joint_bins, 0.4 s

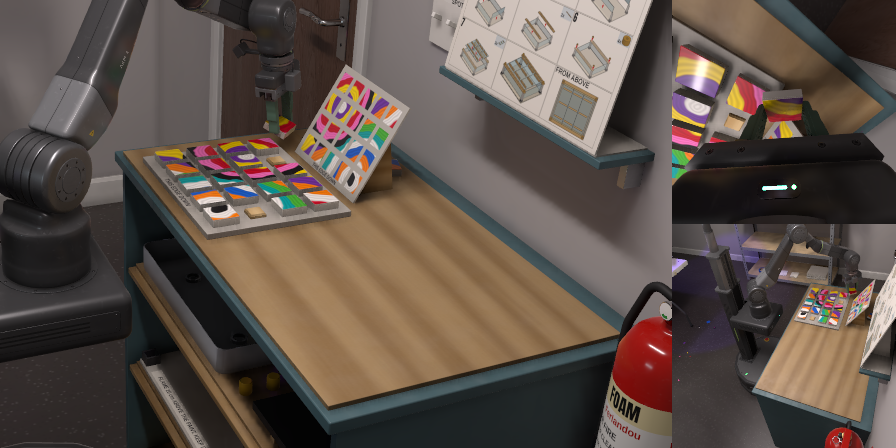R joints -34 48 67 -5 61 -91, 614 280 69, 12 -2 -99, 78 62 8, 49. Torso joints 405. Base. Camera -300 -1622 905, 44 78 -45, 89 -45 7

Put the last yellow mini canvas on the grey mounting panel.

130 101 190 95 67 49 93 128 128 128 128
